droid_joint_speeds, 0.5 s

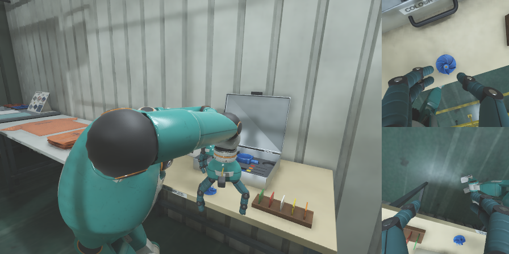R joints -16 118 47 129 -65 81 68, 328 -303 153, 0 0 -100, -96 28 0, 96, tips 0 -57 146, 12 56 147, -12 56 147. L joints 104 41 -67 121 -88 96 41, 357 22 95, 5 3 -100, 49 -87 0, 44, tips 0 31 145, 12 -30 146, -12 -30 147. Torso joints 436. Base. Camera 191 -789 511, 9 96 -25, 100 -9 1

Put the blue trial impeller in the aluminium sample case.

[0.00, 0.00, 0.00, 0.00, 0.00, 0.00, 0.00, 0.24, 0.000, 0.000, 0.000, 0.000, 0.000, 0.000, 0.000, 0.000, 0.000, -0.17, -0.06, -0.17, -0.01, -0.27, -0.12, -0.01, 0.77, 0.000, -0.007, 0.000, 0.000, 0.011, 0.000, 0.000, 0.004, 0.000, 0.000, 0.000, 0.000, 0.000]
